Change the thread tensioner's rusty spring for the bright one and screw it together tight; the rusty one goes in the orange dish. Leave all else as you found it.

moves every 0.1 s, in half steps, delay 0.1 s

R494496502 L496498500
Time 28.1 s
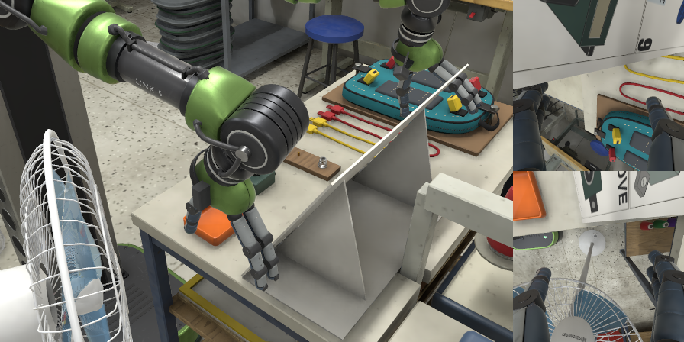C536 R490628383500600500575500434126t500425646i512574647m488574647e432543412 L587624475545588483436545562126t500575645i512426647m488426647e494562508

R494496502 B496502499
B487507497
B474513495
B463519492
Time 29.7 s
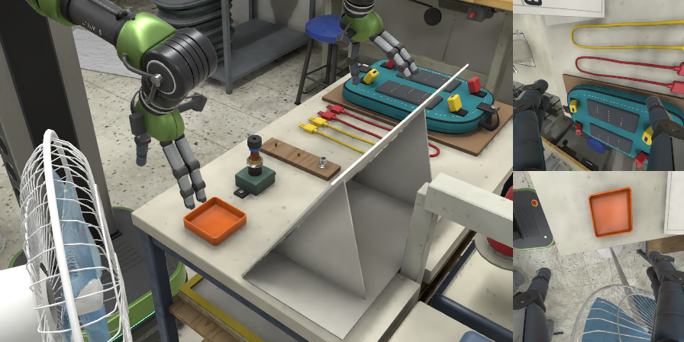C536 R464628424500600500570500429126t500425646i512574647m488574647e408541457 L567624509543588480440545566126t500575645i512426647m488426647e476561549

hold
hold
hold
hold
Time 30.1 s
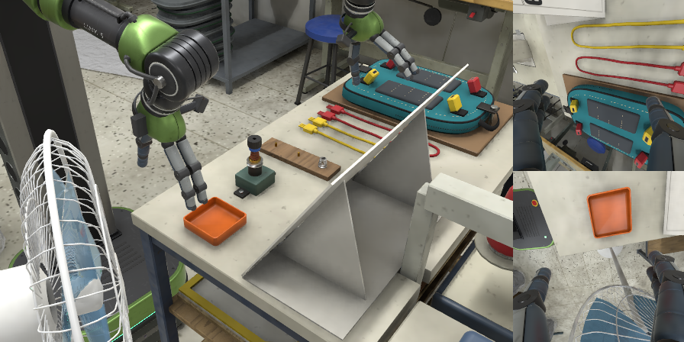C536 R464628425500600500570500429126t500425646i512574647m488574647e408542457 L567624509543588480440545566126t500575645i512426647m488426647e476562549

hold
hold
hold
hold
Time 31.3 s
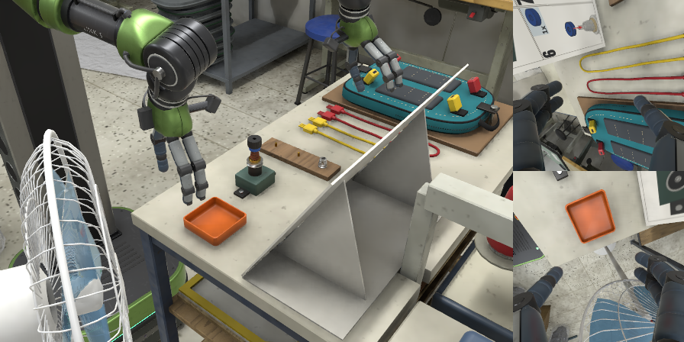C536 R469626423504599488552488416094t500444646i512555647m488555647e405549460 L561623496537587467464546581093t500556646i512446647m488446647e473563547

R500486504484558485500t500511500i500489500m500489500 L431494414504572494500t500489500i500511500m500511500
R488488508488560488500t500511500i500489500m500489500 L427494420504574494500t500489500i500511500m500511500
R478488511492562488500t500511500i500488500m500488500 L424494426506574494500t500489500i500511500m500511500
R468490515498562488500t500512500i500488500m500488500 L422496431508574494500t500489500i500512500m500512500
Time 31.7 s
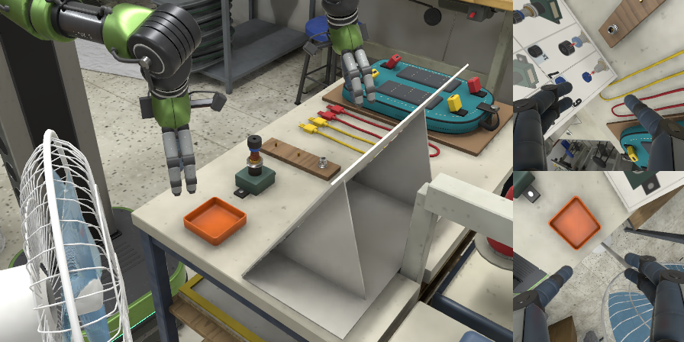C536 R469624423505597478520477405066t500458646i512541647m488541647e398558465 L549622482523587456502544590066t500542646i512459647m488459647e467565543

R457490521502562488500t500512500i500488500m500488500 L422496435510572492500t500488500i500512500m500512500
R449490526506564490500t500512500i500488500m500488500 L420494443510572492500t500492498i500506499m500506499
R441490530508564492500t500503499i500497499m500497499 L420496447512572492500t500497500i500503500m500503500
R433490536512564492500t500512497i500490498m500490498 L419496455514572490500t500493499i500506499m500506499
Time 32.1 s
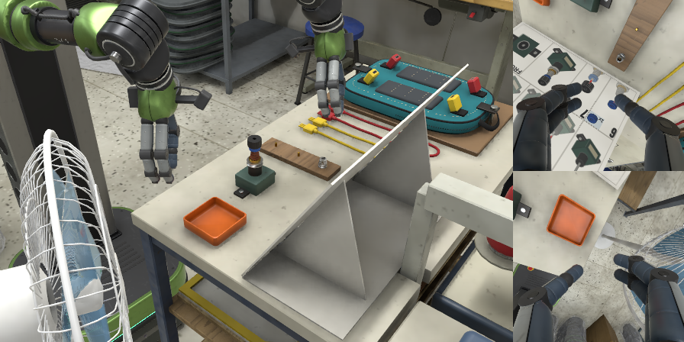C536 R464623426504597477488477403041t500471646i512528647m488528647e387568470 L538622472509589455536539585043t500531646i512470647m488470647e462567541

R427490542514564492500t500503499i500498499m500498499 L421498459514572490500t500485496i500512497m500512497
R420488547518564493500t500512497i500491498m500491498 L423498466516570489500t500497500i500503500m500503500
R416486553522562495500t500499501i500499501m500499501 L425498472516570489500t500506501i500497501m500497501
R420484553524556495500t500505500i500496500m500496500 L427496476518570487500t500509502
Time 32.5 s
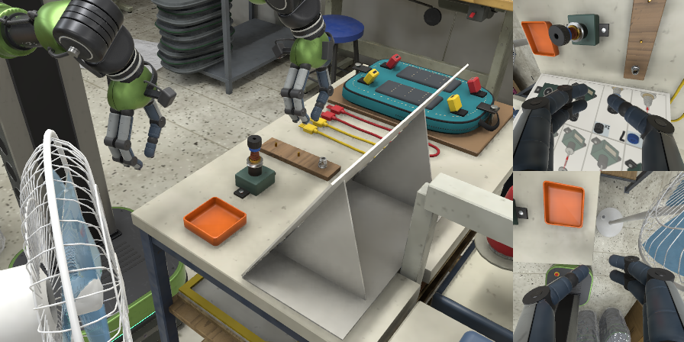C536 R451621433500599485448487415023t500481643i512521645m488521645e374577477 L523622465495593463573528563028t500522644i512477646m488477646e456570539

R428484552522548497500t500496502i500503501m500503501 L429496480520570487500
R443486540518538497500i500502501m500502501 L433498482520568485500i500498500m500498500
R457490531514528498500i500502501m500502501 L436496486520568485500
R475494519 L440494490523566483500
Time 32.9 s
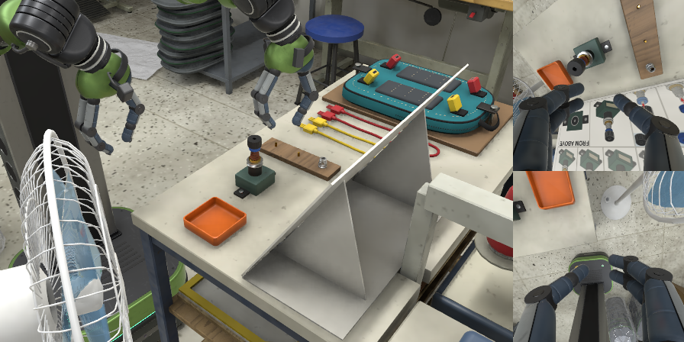C536 R439619442500600497427498431027t500478645i512522646m488522646e362582484 L511622461491597477594516531039t500529645i512472647m488472647e450572538

L444494492523566483500
R496498506 L450494494523560483500
L460492495520552485500
L470492497516540487500
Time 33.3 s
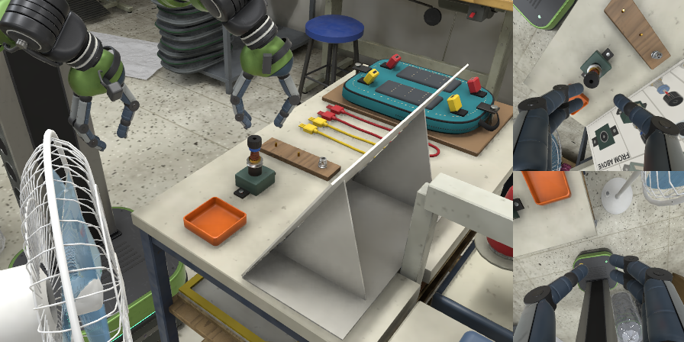C536 R437618443500600500424500435028t500477645i512522647m488522647e359583486 L503621460495600493600505496040t500529645i512472646m488472646e444574539

L478494499510528490500
L486496502506516494500
hold
hold
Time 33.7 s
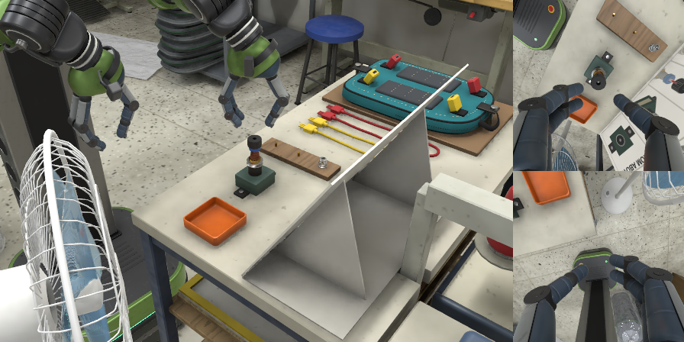C536 R437618443500600500424500435028t500477645i512522647m488522647e359583486 L499620460500600500598500481040t500529645i512472646m488472646e441575539

L500498502
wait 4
R498498502 L498496502
hold
hold
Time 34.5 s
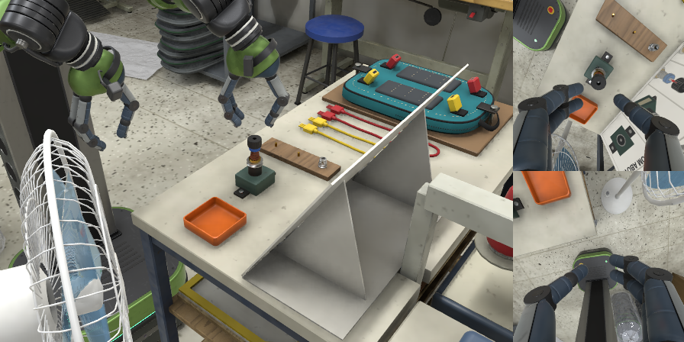C536 R437618443500600500424500435028t500477645i512522647m488522647e359583486 L499620460500600500598500480040t500529645i512472646m488472646e441575539

L498498504
hold
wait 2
L500506502t500498500i500502500m500502500
R498498502 L500516504t500490497i500508498m500508498
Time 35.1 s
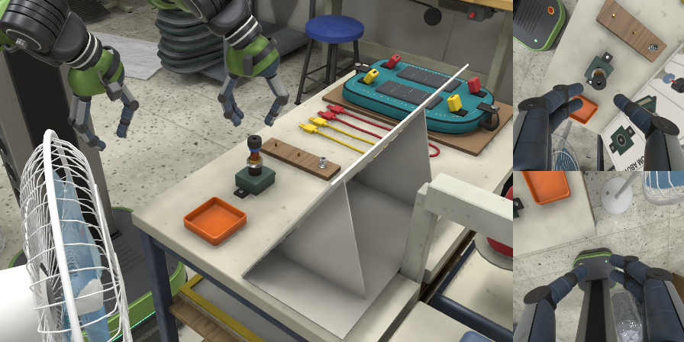C536 R437618443500600500424500435028t500477645i512522647m488522647e359583486 L499620460500600500598500480040t500529645i512472646m488472646e441575539

L502530506t500498500i500502500m500502500
L502540508t500490497i500508498m500508498
L502546508t500503502i500498501m500498501
L500546506498500498500t500496500i500504500m500504500
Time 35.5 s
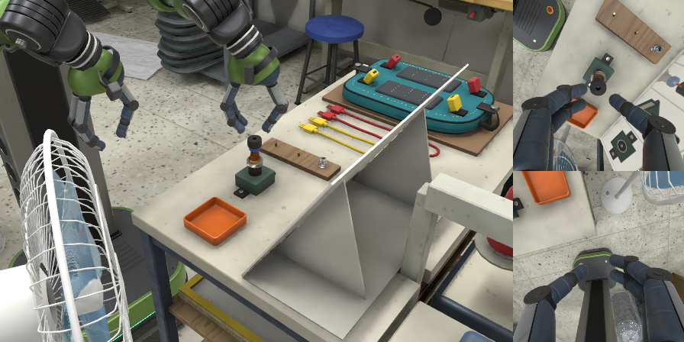C536 R437618443500600500424500435028t500477645i512522647m488522647e359583486 L499624460500600500598500480029t500523644i512477646m488477646e441575540

L498542504t500501502i500501501m500501501
L498532502t500492501i500510501m500510501
L498518502t500493498i500505499m500505499
Lt500484493i500511496m500511496
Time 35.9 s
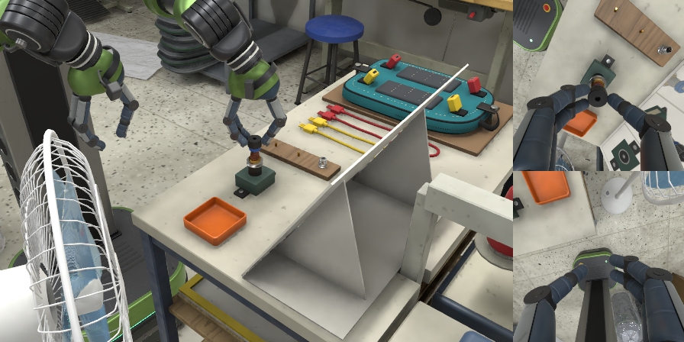C536 R437618443500600500424500435028t500477645i512522647m488522647e359583486 L500632461501600500598499480020t500519646i512482647m488482647e441576541

Lt500478488i500516492m500516492
L498502502m500515494
Lt500478490i500517494m500516494
Li500517494
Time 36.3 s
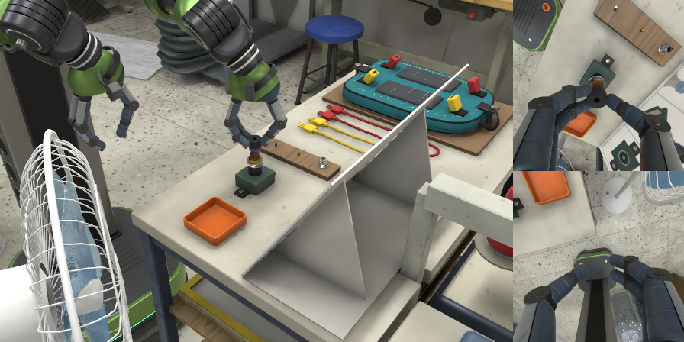C536 R437618443500600500424500435028t500477645i512522647m488522647e359583486 L500632461501600500598499480016t500517643i512483645m488484645e441576541

L498500504500498500500
L498502504500492500500
L498502504500476500500
L498502504500456500500
L496502504500428500500
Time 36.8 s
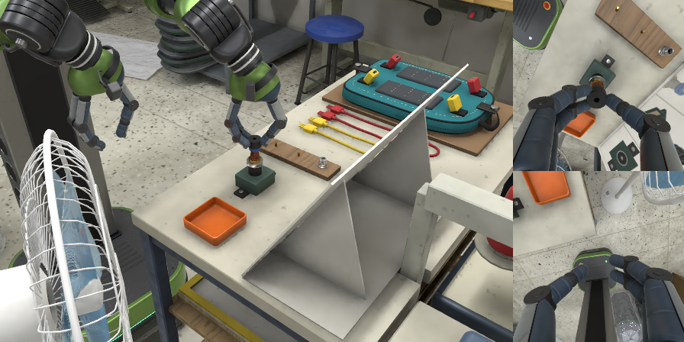C536 R437618443500600500424500435028t500477645i512522647m488522647e359583486 L500632461501600499599499485016t500517643i512483645m488484645e441575540

L496502504500396500500
L496502504502372500500
L496502504502360500500
L496502504502356500500
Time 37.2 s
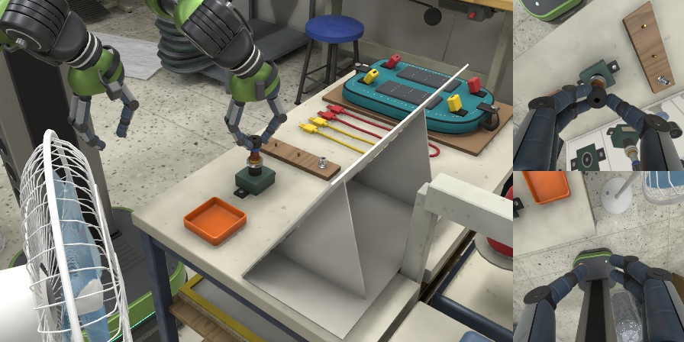C536 R437618443500600500424500435028t500477645i512522647m488522647e359583486 L500632461500600499594500535016t500517643i512483645m488484645e444570532

L494502504502354500500
L494502504502354500500
L494502504502354502500
L494502502502354502500
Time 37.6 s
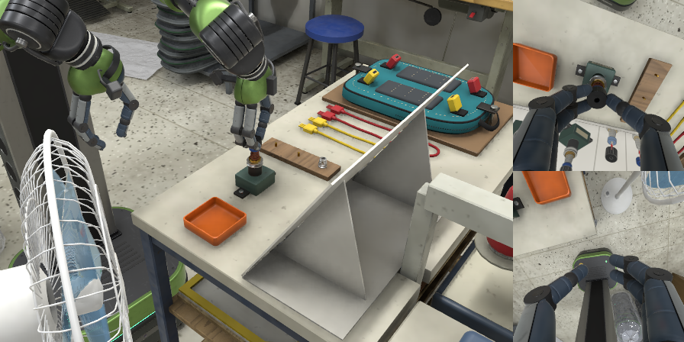C536 R437618444500600500424500435028t500477645i512522647m488522647e359583486 L500632461501600499538501592016t500517643i512483645m488485645e452558520

L494500502502354502500
L494500502502352502500
L494500502502352504500
L494500500500352504500
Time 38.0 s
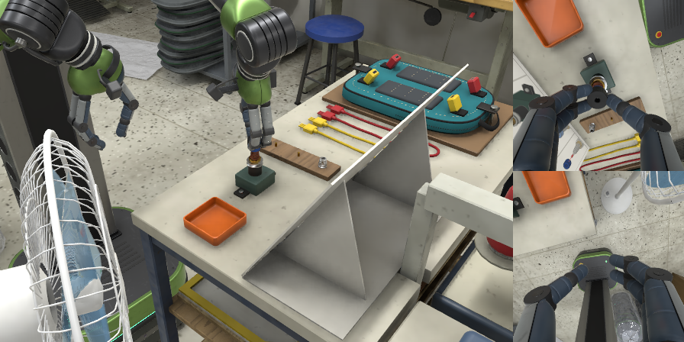C536 R437618444500600500424500435028t500477645i512522647m488522647e359583486 L499632461501600500457501590016t500518644i512484645m488485645e462545513

L496500500500354504500
L496500500498354502500
L496502500498354502500
L496502498498354502500
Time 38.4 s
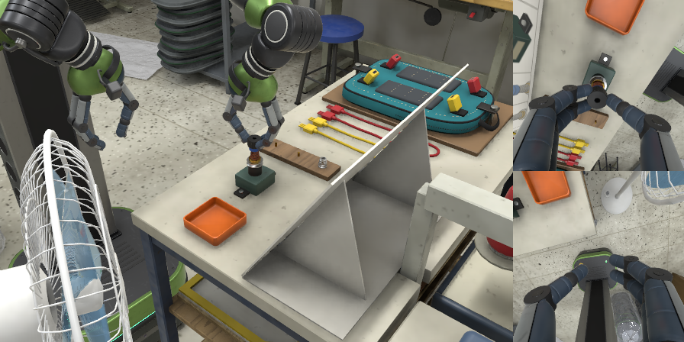C536 R437618443500600500424500435028t500477645i512522647m488522647e359583486 L499632461501600500404501529016t500518644i512484645m488485645e464552522

L498500498498354502500
L498500498498354502500
L500500498496352502500
L500502500496352502500
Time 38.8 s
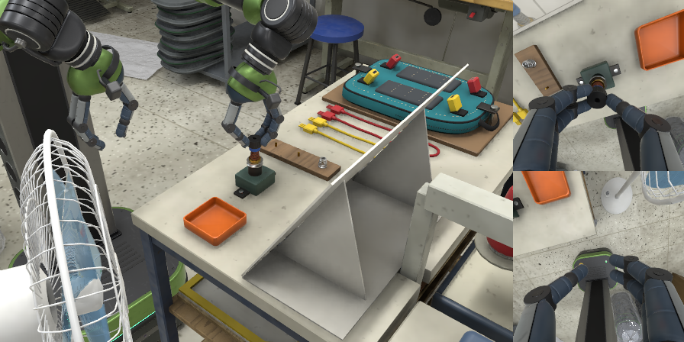C536 R437618443500600500424500435028t500477645i512522647m488522647e359583486 L499632461501600501414501449016t500517643i512484645m488485645e458566535

L500502500496352500500
L500502500496354500500
L500502502496354500500
L500500502496376500500t500489496i500509497m500508497
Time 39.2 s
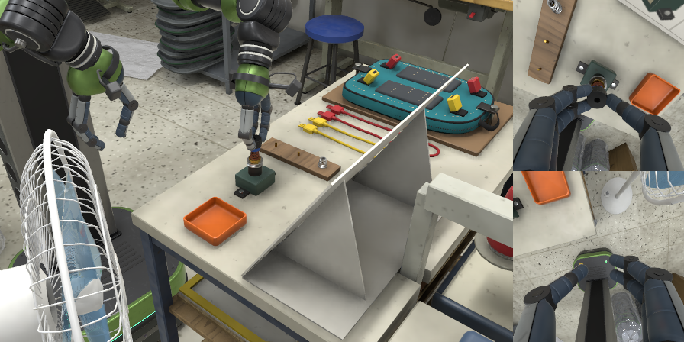C536 R437618443500600500424500435028t500477645i512522647m488522647e359583486 L499632461500600501471501404016t500517643i512484645m488485645e448575545

L500500500496412498500t500499500i500501500m500501500
Lt500501500i500499500m500499500
L500502502498488498500t500502500i500498500m500498500
L498502502500530500500t500503500i500497500m500497500
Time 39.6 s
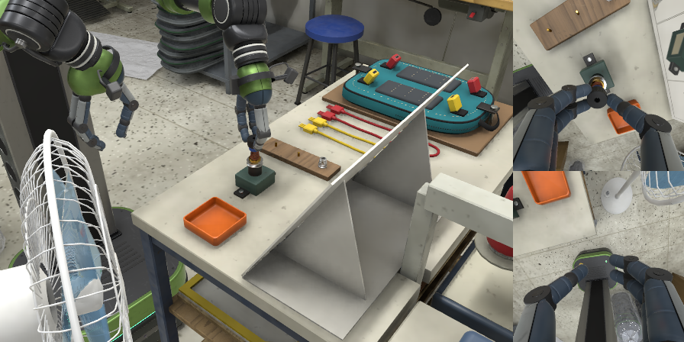C536 R437618443500600500424500435028t500477645i512522647m488522647e359583486 L499632461500600499537499407019t500519644i512482646m488483646e442578548

L498502502500576500500t500503500i500497500m500497500
L498498502500614500500m500497500
L498498502498634500500i500497500m500497500
L498496500498642500500t500502501m500497501
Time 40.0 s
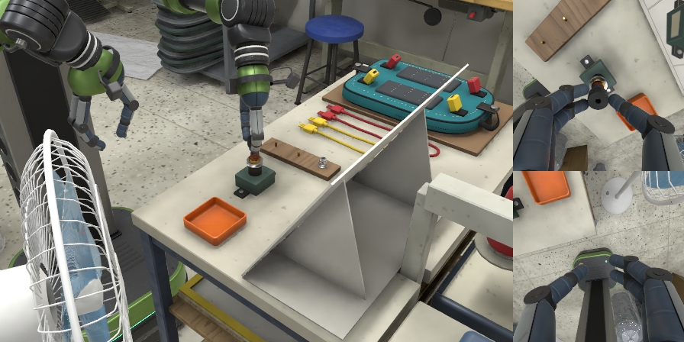C536 R437618443500600500424500435028t500477645i512522647m488522647e359583486 L499633461500600501505501400026t500522644i512479646m488480646e445577547

L498496500498644500500t500502501i500497501m500497501
L496494500498646502500t500502501
L498494502498644502500t500502500m500498500
L498496502500644502500t500502500i500499500
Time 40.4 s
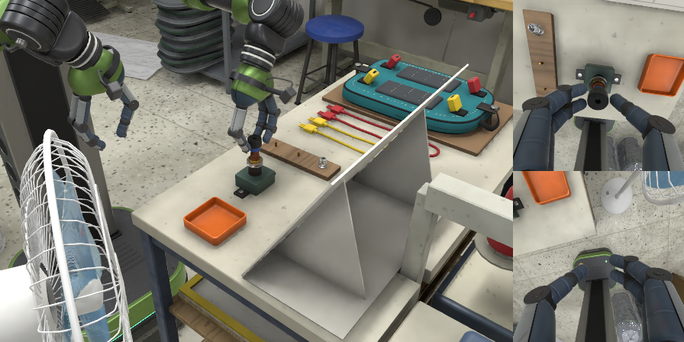C536 R437618443500600500424500435028t500477645i512522647m488522647e359583486 L499633461501600500431501428031t500524645i512476646m488477646e454570539

L498496502502644502500
L496496504502644502500
L496494504502644502500
L496494504502644500500
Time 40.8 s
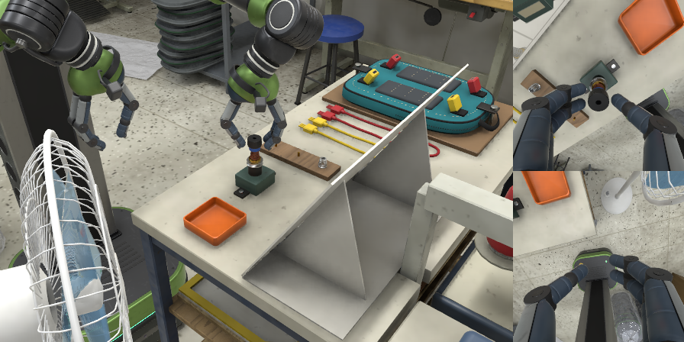C536 R437618443500600500424500435028t500477645i512522647m488522647e359583486 L499633461501600499400501502033t500526645i512475646m488475646e463558527

L496494506502644500500
L496494506502646500500
L496494506502646498500
L498496506502646498500
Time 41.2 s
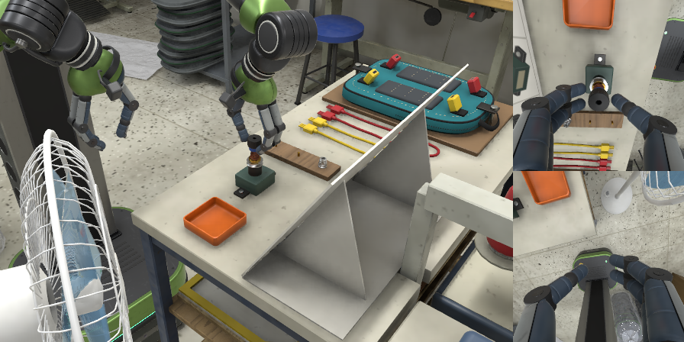C536 R437618443500600500424500435028t500477645i512522647m488522647e359583486 L499633461500600499426501567033t500526645i512475646m488475646e465545515

L498496506502644496500
L500496506502644496500
L500498506502644496500
L502498504502646496500
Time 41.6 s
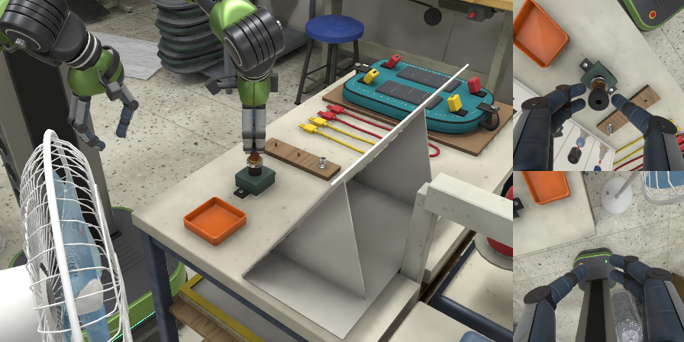C536 R437618443500600500424500435028t500477645i512522647m488522647e359583486 L499632461499600499510501599033t500526645i512475646m488475646e456553517

L502498504500646496500
L502496502500646496500
L502496502498644494500
L500496502498644494500
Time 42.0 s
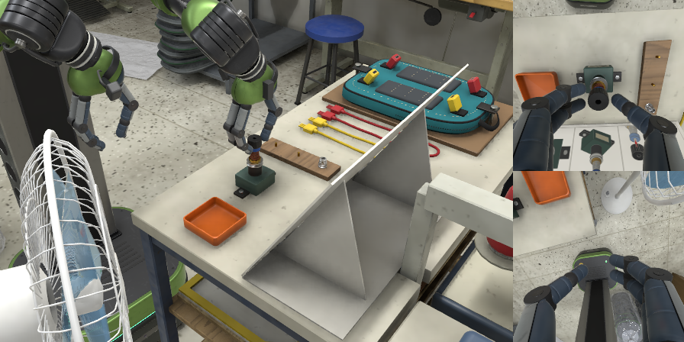C536 R437618443500600500424500435028t500477645i512522647m488522647e359583486 L499633461498600500574501567033t500526645i512475646m488475646e447566527

L500498502498644496500
L500498500498644496500
L500498500496644498500
L502496498496624498500t500493500i500508500m500508500
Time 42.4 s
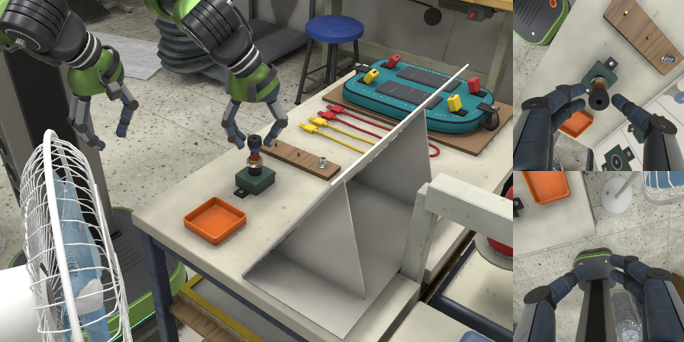C536 R437618443500600500424500435028t500477645i512522647m488522647e359583486 L499633461499600501600501491034t500526645i512475646m488475646e441575540

L502496498494588498500t500489500i500512500m500511500
L502496498494548498500t500489500m500510500
L500498500496522498500t500496499i500503499m500503499
Lt500488494i500509495m500509495
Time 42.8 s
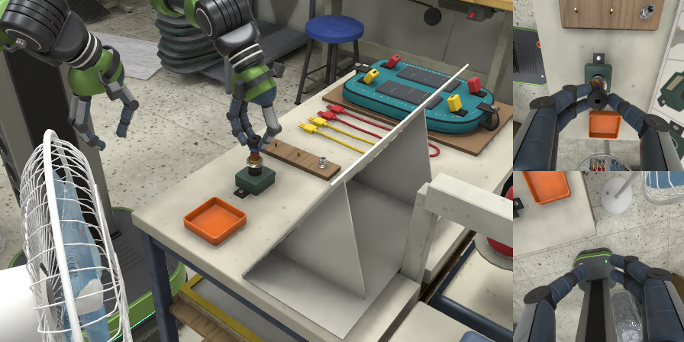C536 R437618443500600500424500435028t500477645i512522647m488522647e359583486 L500632461500600500572500431019t500519646i512482647m488483647e440578546

Lt500480489i500516492m500516492
Lt500479489i500517492m500516493
Lt500478490i500518493m500518493
hold
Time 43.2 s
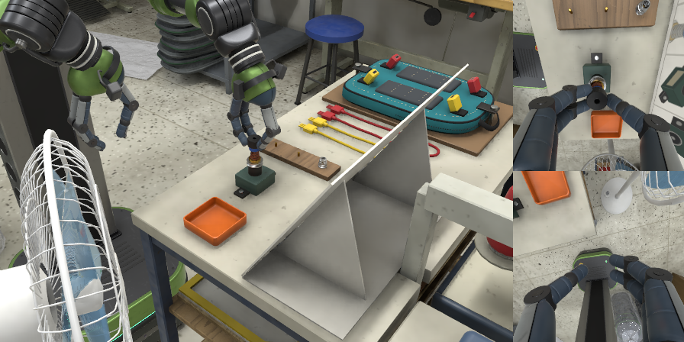C536 R437618443500600500424500435028t500477645i512522647m488522647e359583486 L500633461501600499569499428016t500517644i512483646m488484645e440578547

Li500519493
L498494502500500500500
Lt500481492i500517494m500515495
L498494502t500482492i500516494m500514495
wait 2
L498494504500456500500
L498494504500410500500
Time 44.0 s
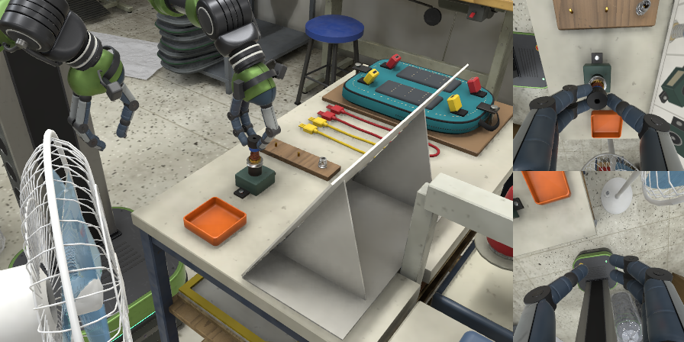C536 R437618443500600500424500435028t500477645i512522647m488522647e359583486 L500633461501600500570499429016t500517644i512483646m488484646e440578547

L498494504500374500500t500479491i500517493m500516494
L498494504500360498500t500478490i500518493m500517493
L498494504500354498500
L498494506500354498500
